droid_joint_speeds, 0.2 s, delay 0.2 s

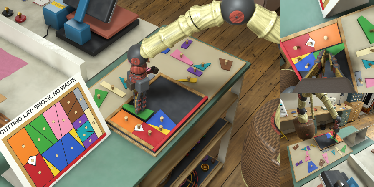R joints -31 24 29 79 0 48 -47, 572 332 73, 0 0 -100, 98 -19 0, 12. Torso joints 243. Base. Camera -300 1231 1354, 50 -52 -69, -73 -69 -1

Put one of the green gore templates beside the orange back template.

[0.00, 0.01, 0.01, 0.00, 0.00, -0.02, 0.00, 1.00, 0.000, 0.000, 0.000, 0.00]
